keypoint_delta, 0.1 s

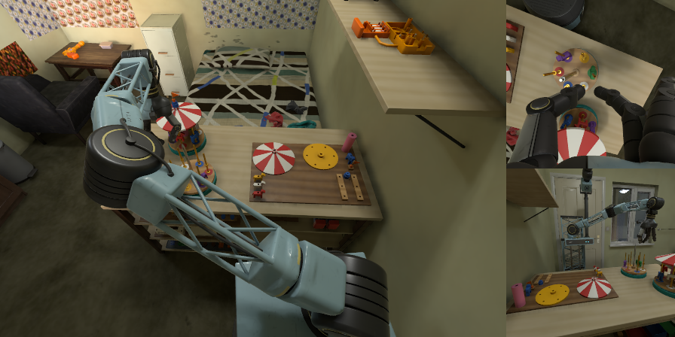R -347 612 619, 4 97 -24, -97 -2 -25, 15, tips 0 -22 175, 30 119 162, 0 16 176, -30 120 161. Camera 897, 0 79 61, 100 0 0

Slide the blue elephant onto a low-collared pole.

R531464506509498500494499496t500498502i500505496m500506502r500503497
